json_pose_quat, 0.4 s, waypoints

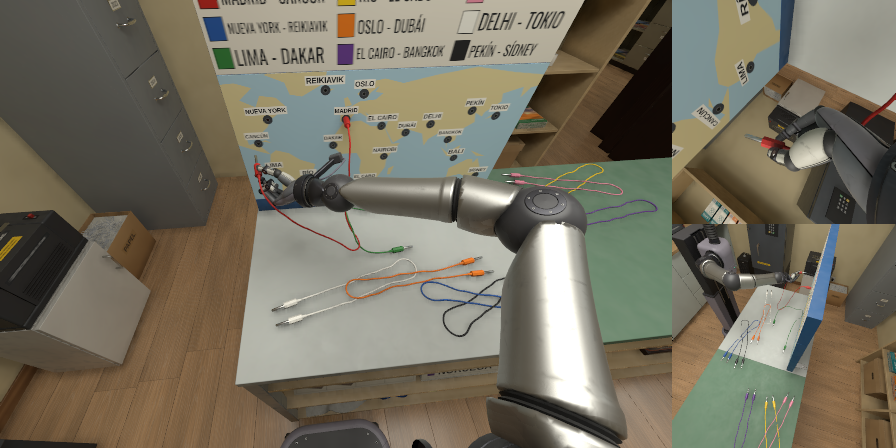R 603 109 232, 54 77 35, 12 34 -93, 3, tips 13 29 104, 13 52 105, 5 38 53, -8 36 47. Base. Head -6 49. Camera 129 -9 589, 66 -7 -75, -10 -99 0
{"arm": {"position": [0.603, 0.109, 0.232], "rotation": [0.794, -0.535, 0.199, -0.207], "gripper": 0.003, "thumb": [0.013, 0.029, 0.104], "index": [0.013, 0.052, 0.105], "middle": [0.005, 0.038, 0.053], "ring": [-0.008, 0.036, 0.047]}, "base": [0.000, 0.000, 0.000], "head": [-0.100, 0.850]}

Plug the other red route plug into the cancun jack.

{"arm": {"position": [0.647, 0.118, 0.233], "rotation": [0.805, -0.459, 0.322, -0.192], "gripper": 0.000, "thumb": [0.014, 0.035, 0.102], "index": [0.014, 0.045, 0.103], "middle": [0.005, 0.037, 0.054], "ring": [-0.008, 0.035, 0.048]}}
